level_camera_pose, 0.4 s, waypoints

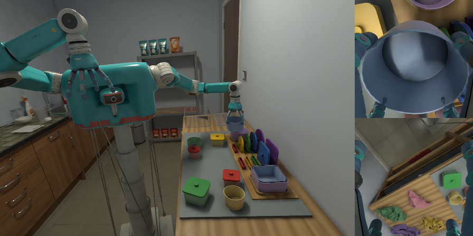R -308 99 607, 0 100 0, 99 0 15, 126, tips 0 -73 123, 72 0 123, 0 72 123, -72 0 123. L 333 432 1063, 0 100 0, 89 0 45, 106, tips 0 60 124, 59 0 124, 0 -60 124, -60 0 124. Base. Camera 1485, -3 34 94, 100 9 0
R423525402500600500599500515126t500500500i500500500m500500500r500500500 L583608516500600500589500545106t500500500i500500500m500500500r500500500 B500500500

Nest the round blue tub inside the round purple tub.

L596613536501600500593499537092t500491501i483500501m500516501r516500501
